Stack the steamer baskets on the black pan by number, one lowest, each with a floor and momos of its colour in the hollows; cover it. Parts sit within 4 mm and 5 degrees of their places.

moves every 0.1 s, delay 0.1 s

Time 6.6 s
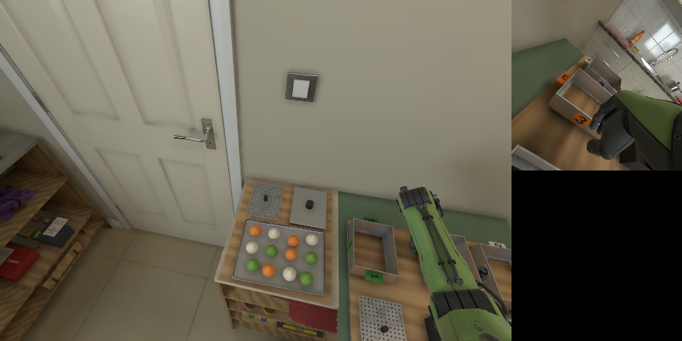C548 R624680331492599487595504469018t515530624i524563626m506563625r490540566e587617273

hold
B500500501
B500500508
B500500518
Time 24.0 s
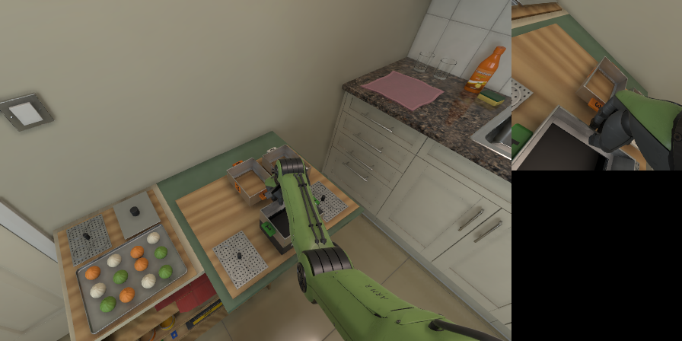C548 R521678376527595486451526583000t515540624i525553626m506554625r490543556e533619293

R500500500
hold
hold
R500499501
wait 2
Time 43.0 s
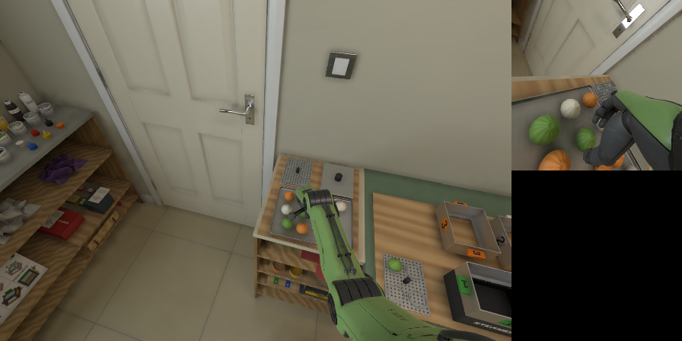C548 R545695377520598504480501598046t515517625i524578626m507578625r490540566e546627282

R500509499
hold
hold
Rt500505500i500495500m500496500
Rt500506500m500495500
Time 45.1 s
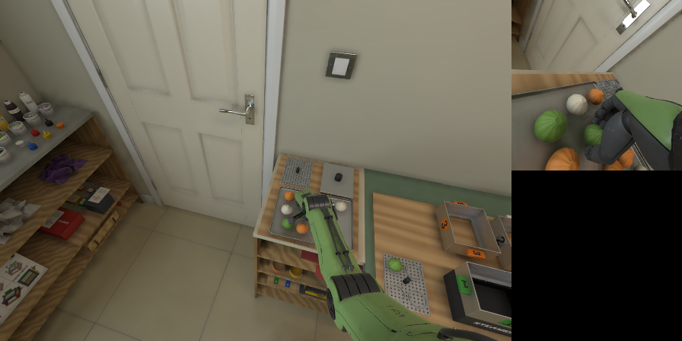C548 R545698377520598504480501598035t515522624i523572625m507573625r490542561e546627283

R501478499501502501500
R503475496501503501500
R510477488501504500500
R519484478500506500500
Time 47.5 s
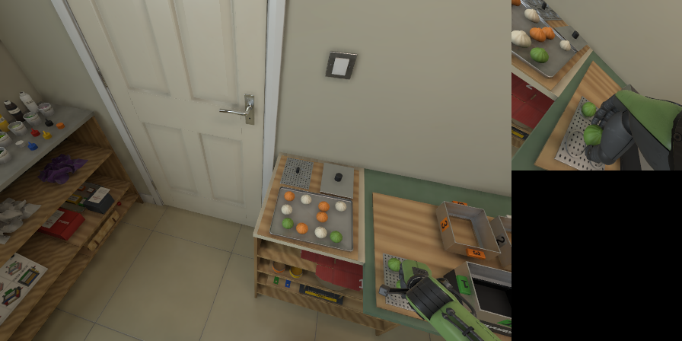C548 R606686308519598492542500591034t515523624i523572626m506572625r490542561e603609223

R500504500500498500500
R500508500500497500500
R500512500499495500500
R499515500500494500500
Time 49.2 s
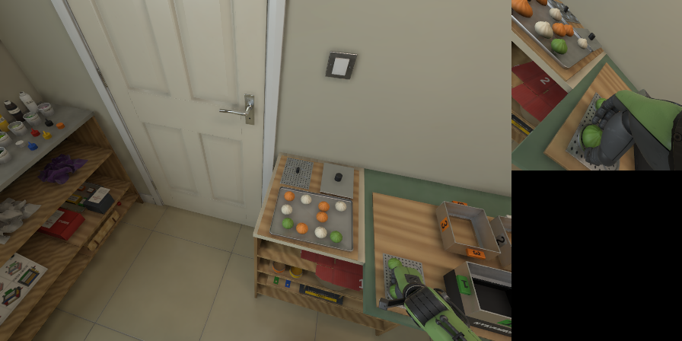C548 R606697308520598494528500596042t515519624i523576626m506575625r490541565e598614223

Rr500500501
Rm501501500
hold
R500499500t500498500i500502499m500502500
R499494500500499499500
R499487500500498498500i500501500
R499482500499497497500
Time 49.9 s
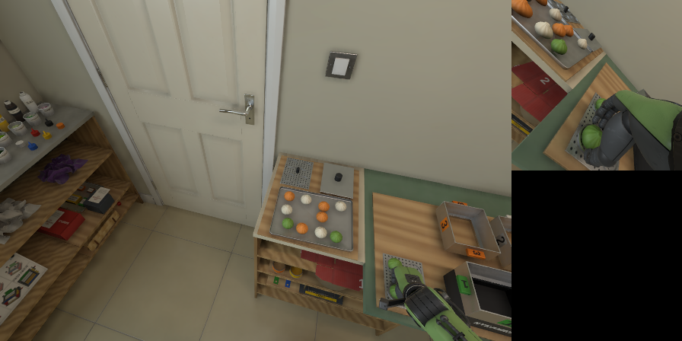C548 R606694308521598494526500596046t515517624i523578625m506577625r490541565e599612222

R499481500499496496500
R495482503500496497500
R489484507500496498500
R477488516501495499500
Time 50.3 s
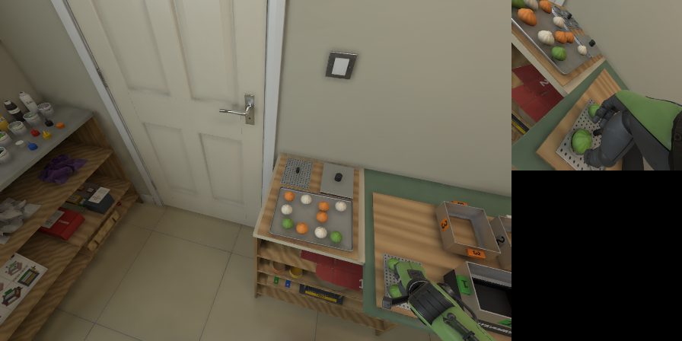C548 R604688309526597495522500598046t515516624i523577625m506577625r490541565e603609223

R466492525501494500500
R458496531501493500500
R455499533500492500500
R455501533499490500500
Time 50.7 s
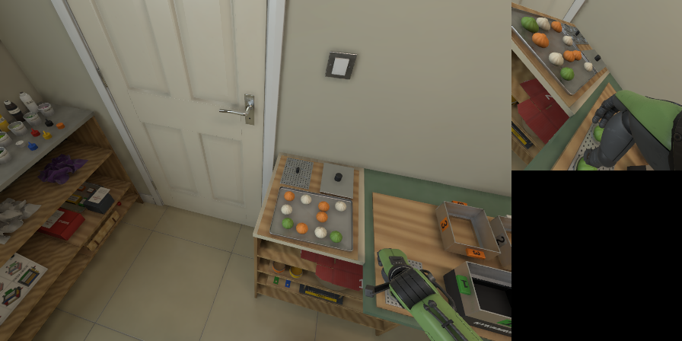C548 R590685320527596498513498599046t515516624i523577625m506577625r490541565e590622228

R455501533499488499500
R455501533499487499500
R455501533500486499500
R454501533500485499500
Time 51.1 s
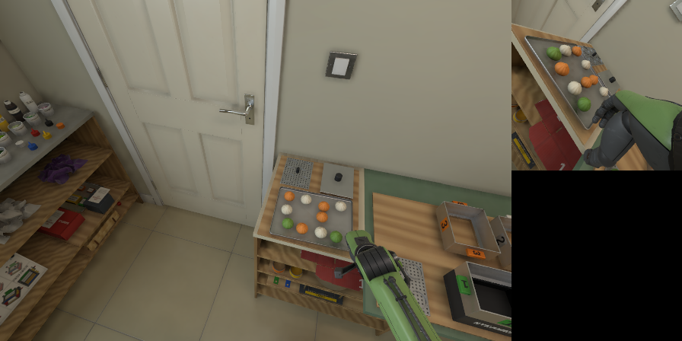C548 R572685334528596501496500600046t515516624i523577625m506577625r490541565e571632239

R454501533500485498500
R454500533500485498500
R455501532501485498500
R455501532501486498500
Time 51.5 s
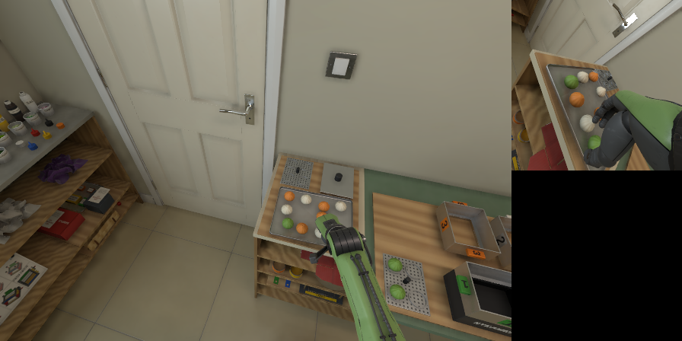C548 R553685348529595508474500597046t515516624i523577625m506577625r490541565e555636251

R455501532501486498500
R457500531501487498500
R461501527501488499500
R471500519500491499500
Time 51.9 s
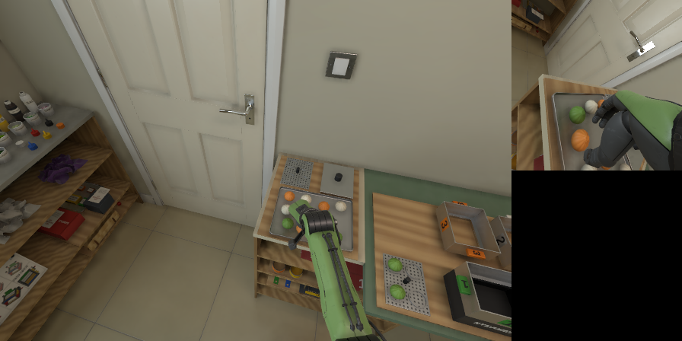C548 R535686362530594515455500589046t515516624i523577625m506577625r490541565e542635263

R482500512500494499500
R491500505
hold
hold
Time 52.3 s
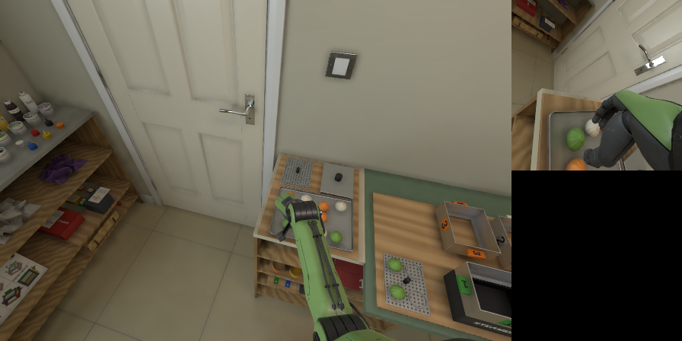C548 R529686366530594517449501586046t515516624i523577625m506577625r490541565e538634267

hold
hold
R500507500
R500514500
R500520500
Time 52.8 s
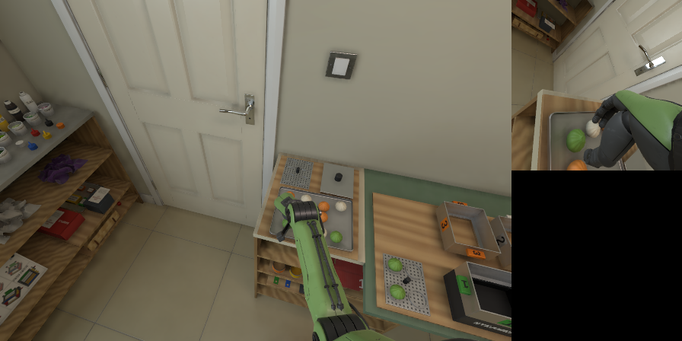C548 R529688366530594517449501586046t515516624i523577625m506577625r490541565e538634267

R500522500
R500521500
R500516500
R500509500
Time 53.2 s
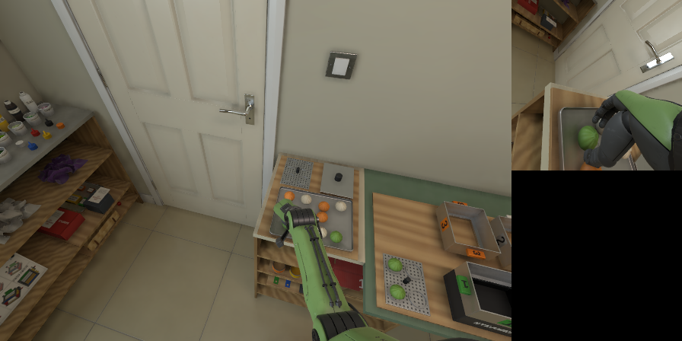C548 R529696366530594517449501586046t515516624i523577625m506577625r490541565e538633269

hold
hold
Rt500504500i500496500m500496500
Rt500505500i500495500
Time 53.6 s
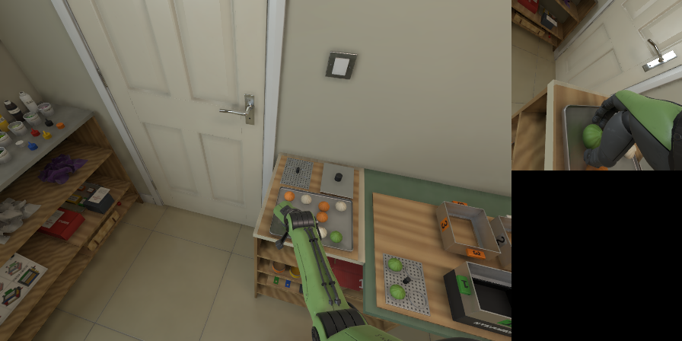C548 R529698366530594517449500586044t515517624i523576625m506576625r490541565e538633269

Rt500505500i500495500m500496500
Rt500504500i500495500m500496500
Rt500499500i500501500m500496500
Rt500501500i500499500m501500500
Rt501505499i500498499m500500499r500500499
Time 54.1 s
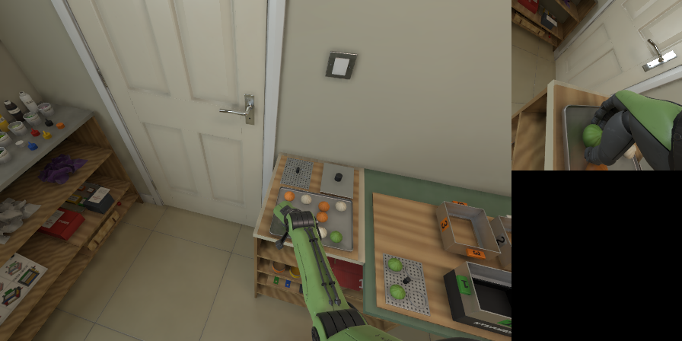C548 R529698366530594517449500586038t515519624i524573626m506572625r490541565e538633269

Rr500500497
Rm500499500
Ri500497500m500498500r500500497
Rt500503500
R500499500
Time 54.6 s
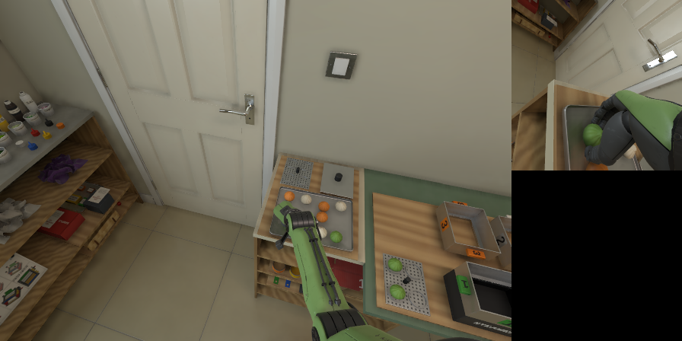C548 R529698366530594517449501586036t515521624i524572625m506572625r490541561e538633269

R500493500501501501500
R500486500
R501479499501501501500
R505475498500502501500
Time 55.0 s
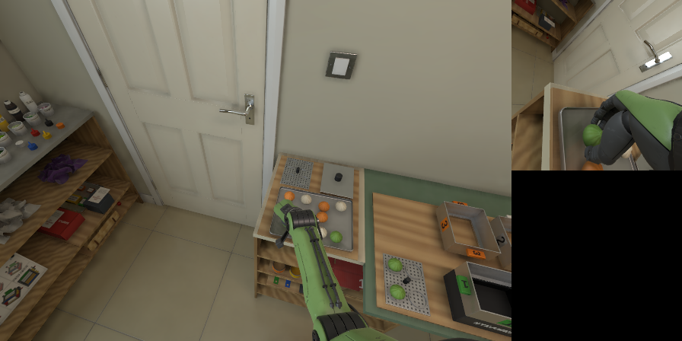C548 R529691366529594518450499587036t515521624i524572625m506572625r490541561e538634267

R515478494500505501500
R527483489500507500500t500504500r500501499
R540490484500510499500
R548495480499512499500
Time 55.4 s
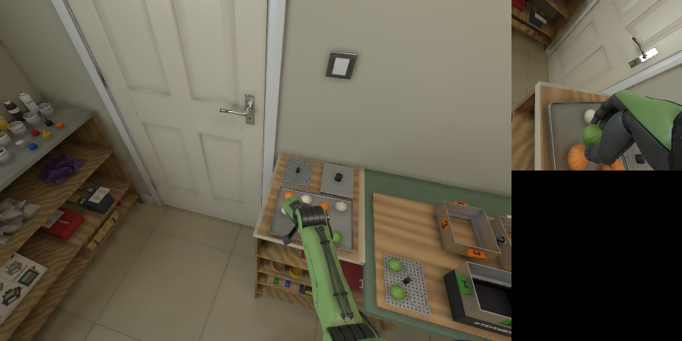C548 R542685361530594514461499592035t515522625i524572625m506572625r490542560e545635261

R551498479499513500500t500504499i499496500m500498500
R552499479499514500500
R552499479499514500500
R553499479500515500500
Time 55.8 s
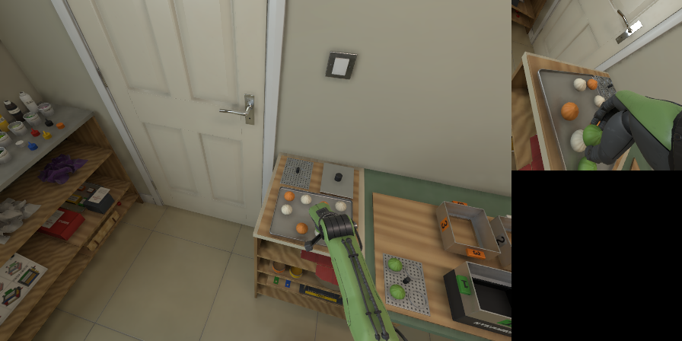C548 R560685352532594507478500597034t515522624i523571626m506571625r490542560e560635253

R553499479500515500500
R553499479499515500500
R552499479499516500500
R552499479499517500500
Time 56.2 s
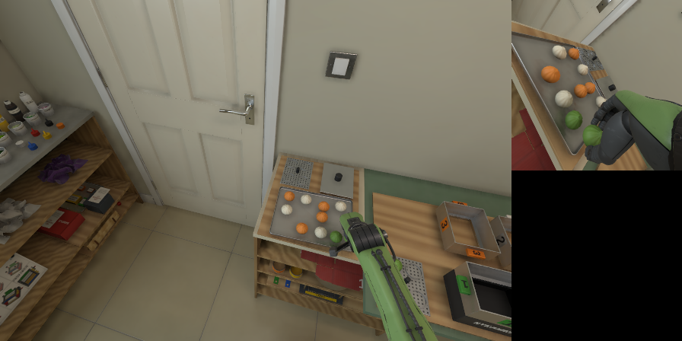C548 R584685342533594499503500600034t515522624i523571626m506571625r490542560e576630247

R552498480499518500500
R551498480499519499500
R548499481499519499500
R546499481500519499500
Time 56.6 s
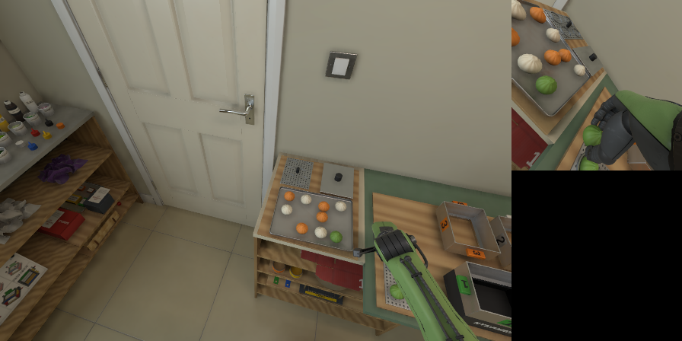C548 R603684334532594490527501596034t515522624i523570626m506571625r490542560e589624243

R545499482500519499500
R543499483500519498500
R539501485500518498500
R532502488501515499500
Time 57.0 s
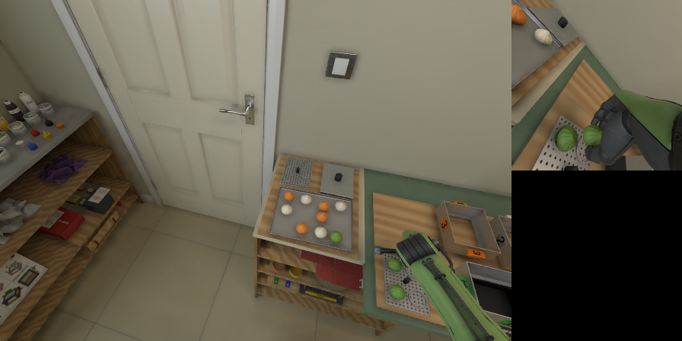C548 R622685326529594481554500584034t515522624i523570626m506571625r490542560e596618243

R521504492501510500500
R511504495500506500500
hold
hold
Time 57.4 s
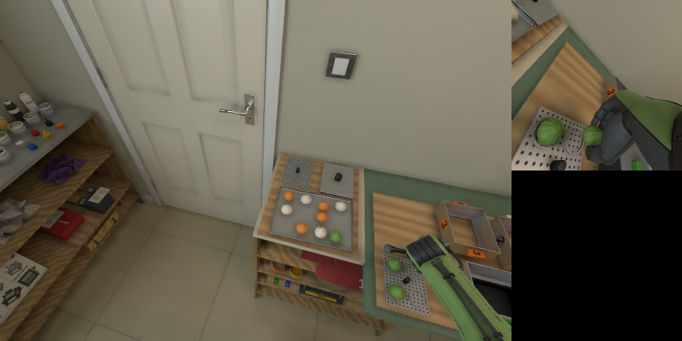C548 R626686324527594479561500579034t515522624i523570626m506571625r490542560e597617244

R500500500
hold
hold
R499503500500498500500
R499506500500496500500
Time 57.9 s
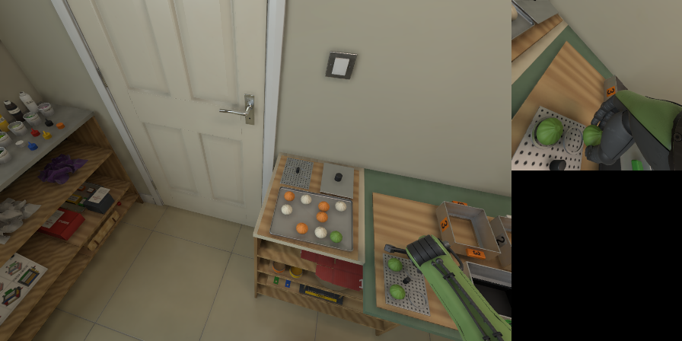C548 R626686324528594479560500580033t515522624i523570626m506571625r490542560e597617244

R500511500500493500500
R500515501500491500500
R500517500500490500500
R499516500500490500500
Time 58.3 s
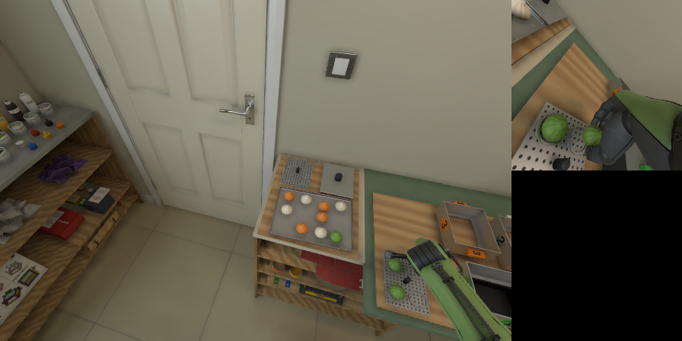C548 R626693325530594483550500587033t515522624i523570626m506571625r490542560e595618243

R499513500500492500500
R499509500501495500500i500498500
R500504500t500501500i500499500
R500502500500499500500t500499500i500501500m500501500
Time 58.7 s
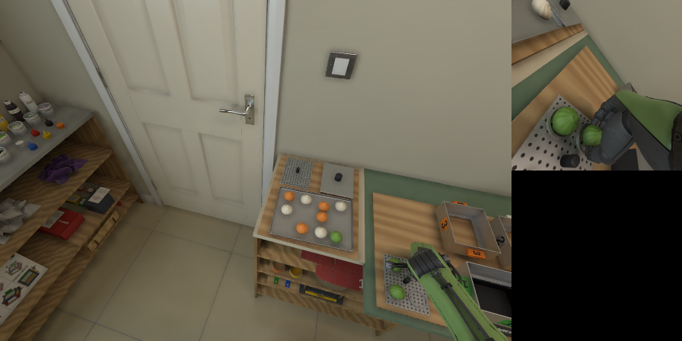C548 R626697325531594485543500590034t515522624i524571626m506571625r490542560e594619243

Rt500498500i500502500m500503500
Rt500497500i500503500m500504500
hold
Rt500499500i500503500m500501500r500500501
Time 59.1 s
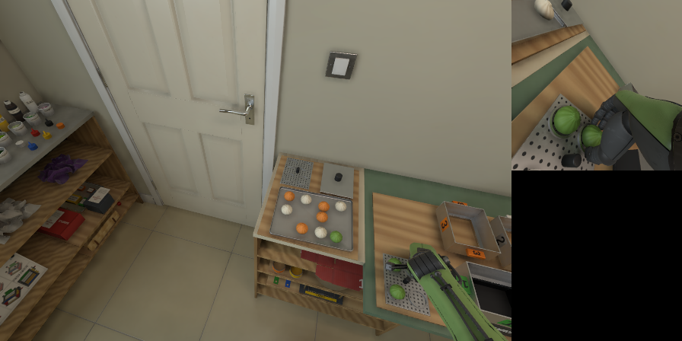C548 R626697325531594485542500591039t515519624i524573626m506574625r490542560e594619243

Rr500499503
Ri500501499r500499504
Rr500499504
hold
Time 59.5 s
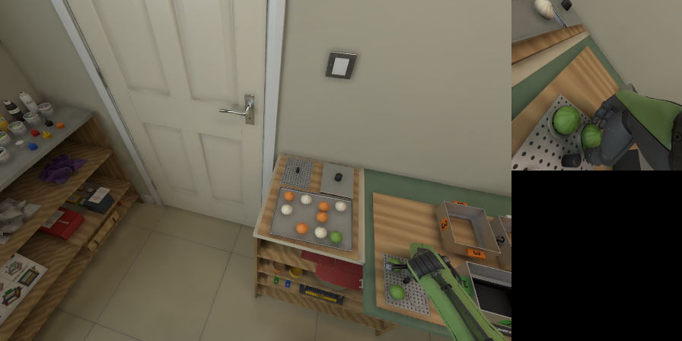C548 R626697325531594485542500591041t515519624i524575625m506575625r490540565e594619243

hold
R500493500500500499500t500497500i500502500m500503500r500500501
R499486500500499498500
R498478500500498497500
R496475500499497496500
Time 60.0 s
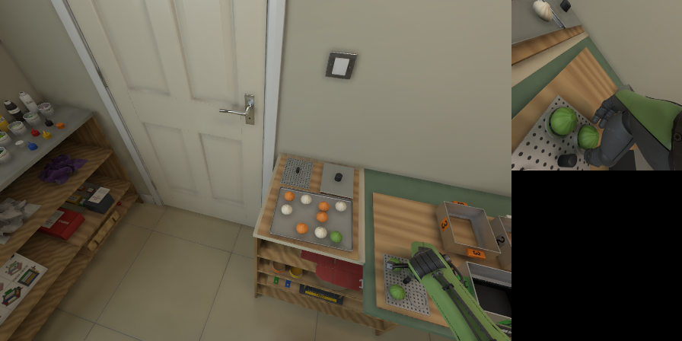C548 R626693325533593486541499591045t514516624i524577625m506577625r490540566e597617241

R490477504499495497500
R481483509500494498500
R468489516500490500500
R457495521499487501500
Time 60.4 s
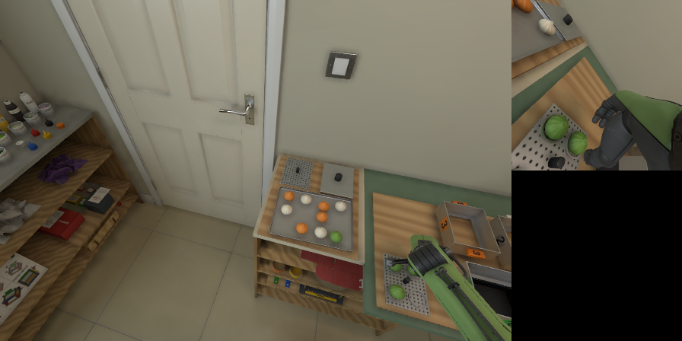C548 R621684327537592488534498594046t514516624i524577625m506578625r490540566e597617240

R452500522499485501500
R451502523499483501500
R450503523500482500500
R450503523500482500500
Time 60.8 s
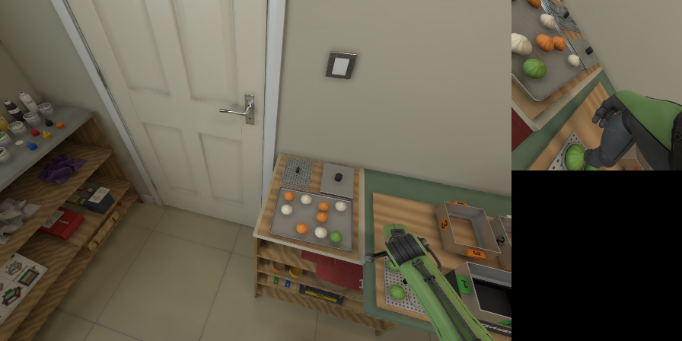C548 R601684337538592495512500599046t514516624i524577625m506578625r490540566e586625244

R450503523500483499500
R451503523500484499500
R454502522500485499500
R458502519500487499500
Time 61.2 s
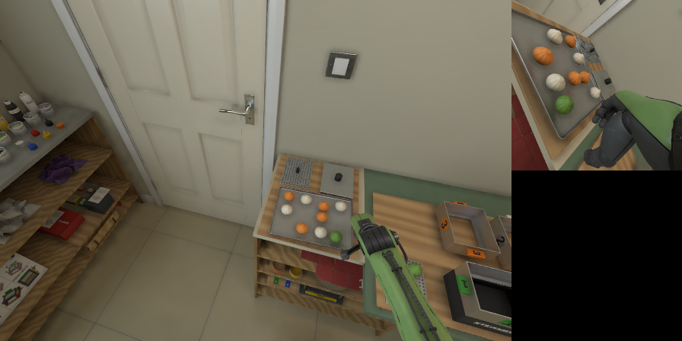C548 R581685347540592505488500599046t514516624i524577625m506578625r490540566e572632250

R469502513500491500500
R481502508501494500500
R491501504
hold
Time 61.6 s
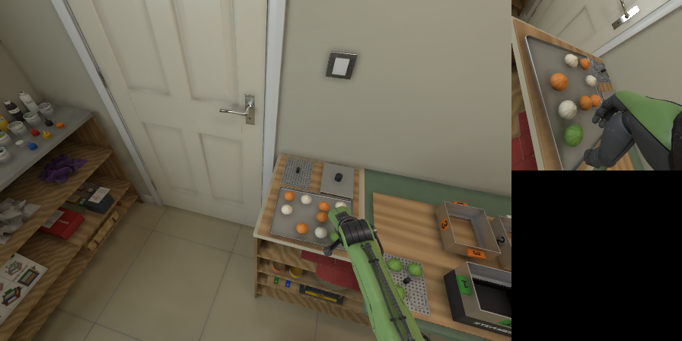C548 R570686353540591510475500597046t514516624i524577625m506578625r490540566e566634253

hold
hold
hold
R499507499500499500500
R500514499
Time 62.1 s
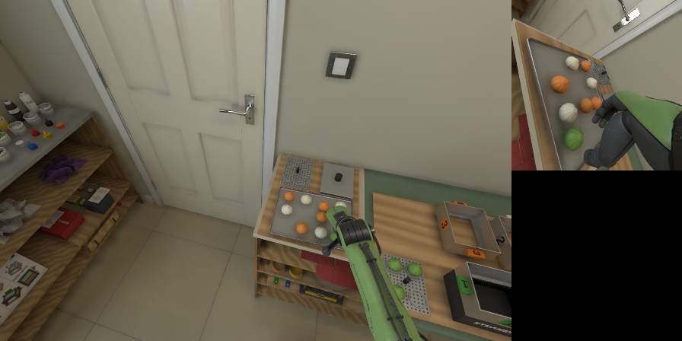C548 R570687353539591510475500597046t514516624i524577625m506578625r490540566e565634253

R500520499500498500500
R500522500500498500500
R500521500
R500517500500499500500
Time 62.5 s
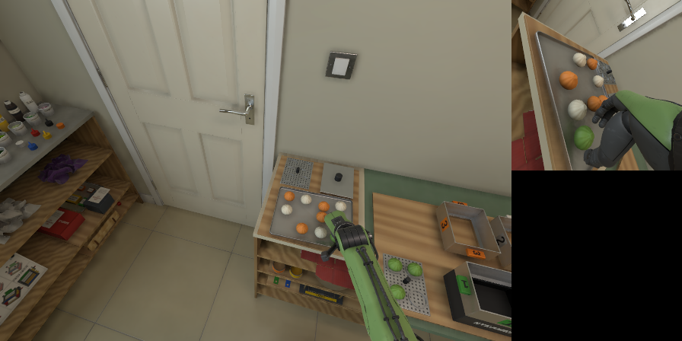C548 R570694353539591511473500596046t514516624i524577625m506578625r490540566e564634254

R499509500
R499503500
hold
Rt501505500i500496500m500496500
Rt501506500m500495500
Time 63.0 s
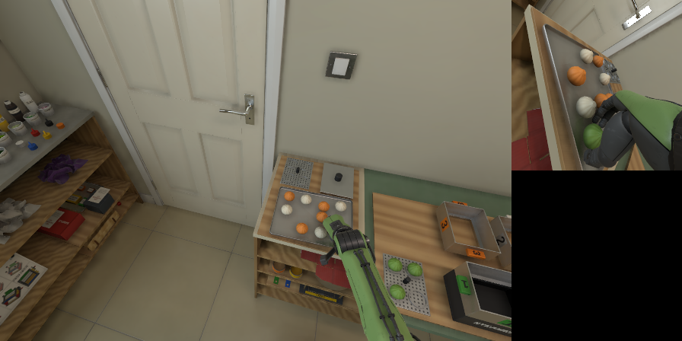C548 R570698353539591511472500596046t514516624i524577625m506578625r490540566e563634254

Ri500496500m500495500
Rt500504500i500496500m500495500
Rt500501500i500499500m500499500
Rt500504499m500499499r500500498
Rr500500497
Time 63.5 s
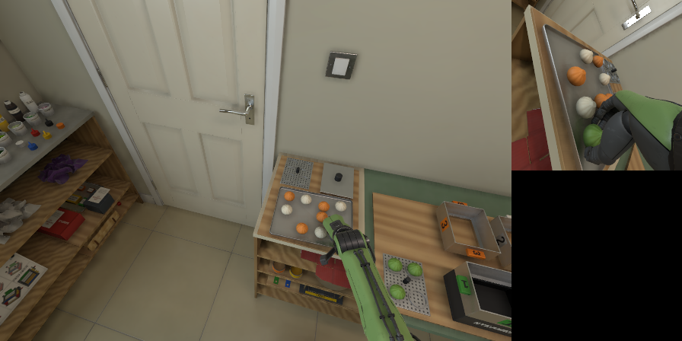C548 R570698353539591511472500596038t515520624i524573625m506573625r490540566e563634254

Rt500505500i500498500m500497500r500500497
Rt500504500i500497500m500497500r500500497
Rr500501498
Rr500501498
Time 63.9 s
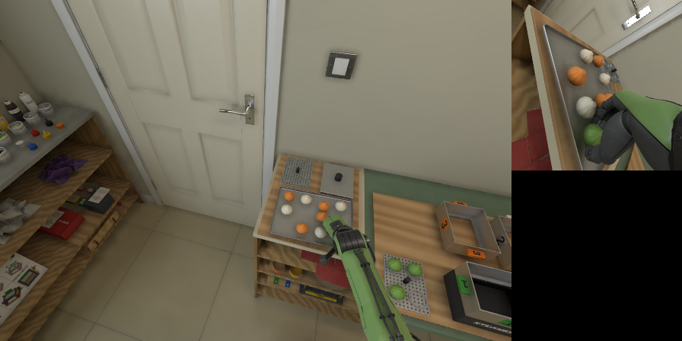C548 R570698353539591511472500596036t515521625i524572626m506572626r490541561e563634254

R500499500
R500493500
R500486500501501500500t501505499i500497499m500497499
R501479499502502500500
R503475496502502500500
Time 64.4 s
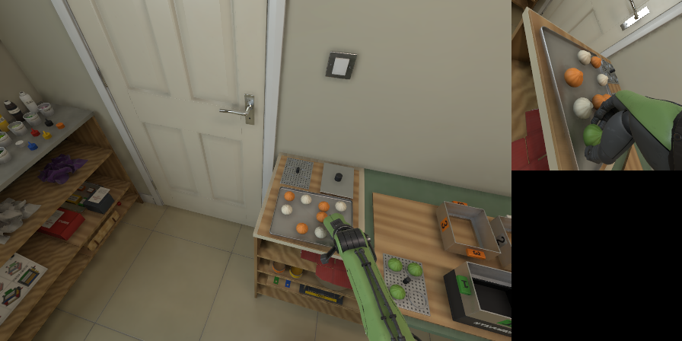C548 R570693353539591512473499596035t515522624i524572625m506572625r490541561e564634252

R511477488501503500500
R521482480501505499500
R531489470501506499500
R538494464501506499500
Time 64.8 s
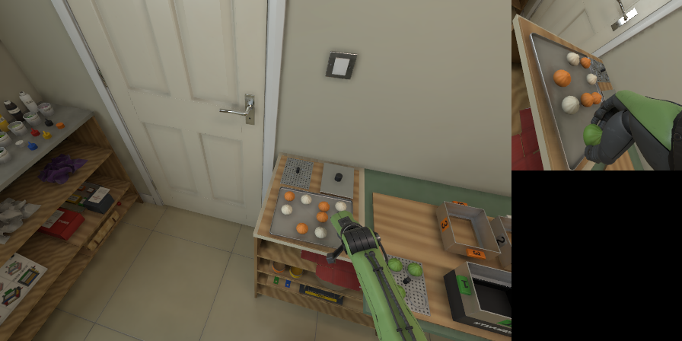C548 R578685345540591511479497598034t515522624i524571625m506571625r490541561e574631244

R540497461501505499500
R540498461502502499500
R540498460503498499500
R541498460502493499500
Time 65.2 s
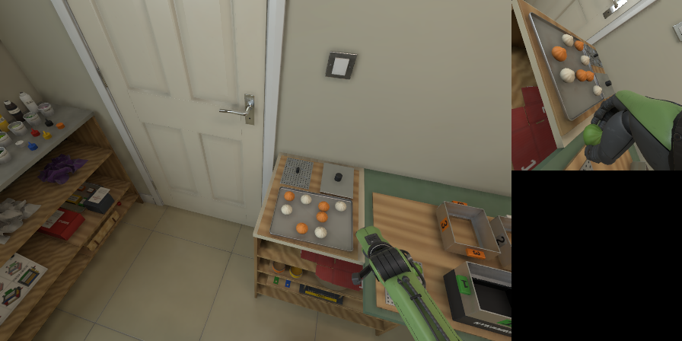C548 R594684328542590513482494598034t515522624i524571625m506571625r490541561e593620229

R541498460500488499500
R539498462498484499500
R536499464495483499500
R533501467493484499500
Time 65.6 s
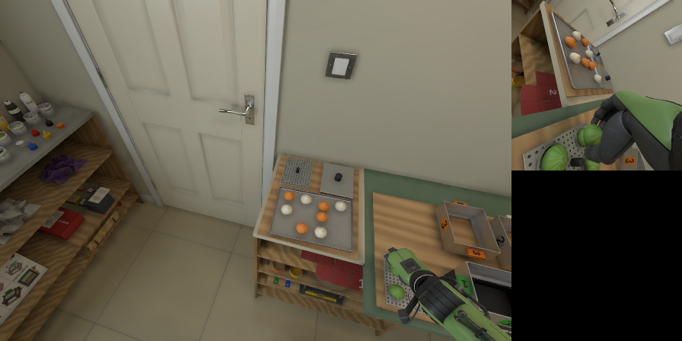C548 R610683313540590519462497593034t516522624i524571625m506571625r490541561e613596224

R527504473494489501500
R521507479496494502500
R513507488
R505505495500500500500
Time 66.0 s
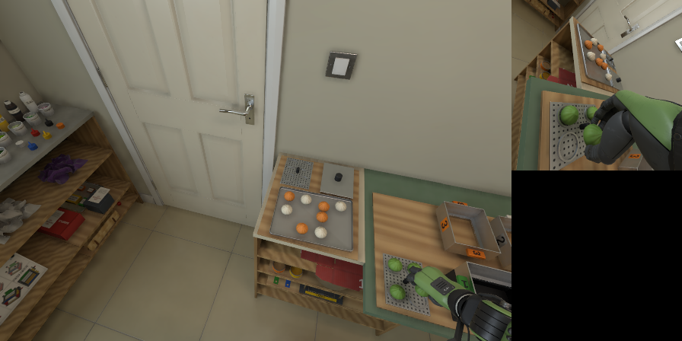C548 R619685304536592518452502588034t516522624i524571625m506571625r490541561e618586225

R500502500501500500500
hold
R500500500
hold
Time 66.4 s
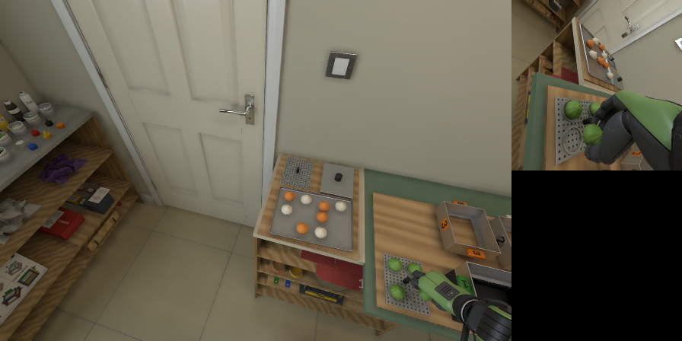C548 R620686303536591519452501588034t516522624i524571625m506571625r490541561e617587225

hold
hold
R499502500500502500500
R499505500501505500500
R500510500501509500500
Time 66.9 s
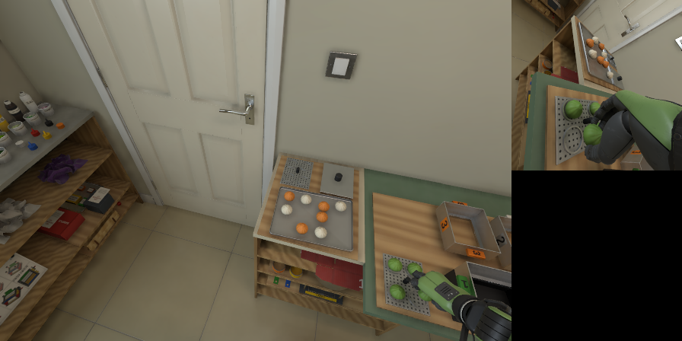C548 R620687303536591518455500589034t516522624i524571625m506571625r490541561e616589224

R501515501501512500500
R500517501501514500500
R499517502500513500500
R499514502500510500500
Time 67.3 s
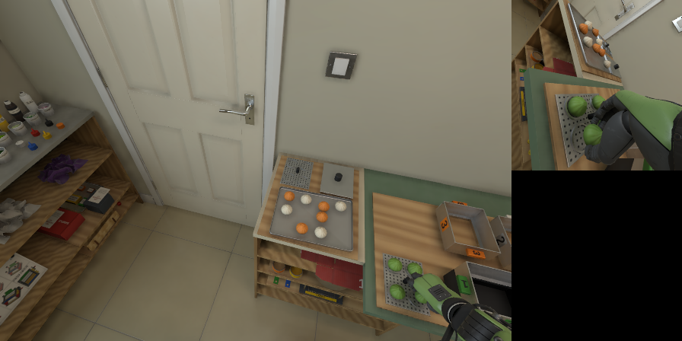C548 R620694303539591512472499596033t516522624i524571625m506571625r490541561e610600221

R500510501499507500500t500503500i499499500m500499500
R500505500t500501500i500499500
R499501500500501500500t500499500i500501500m500501500
Rt500498500i500502500m500502500
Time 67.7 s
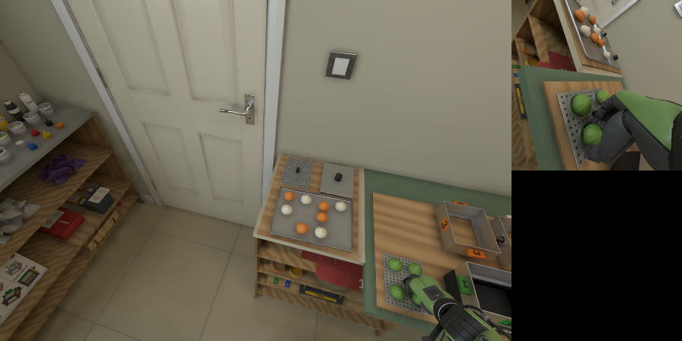C548 R620697303540591509478500598035t515522624i524572625m506571625r490541561e607603221

Rt500497500i500503500m500503500
R500500500t500498500m500503500
Rt500498500r500499503
Rr500499504
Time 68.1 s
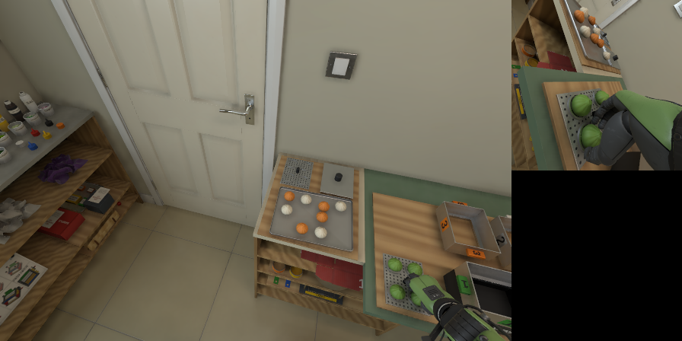C548 R620697303540591509478500598040t515519624i524575625m506575625r490541561e607604221

Rm500501500r500499504
Ri500501500
hold
Rr500500501
hold
R500499500
R500496500500498500500
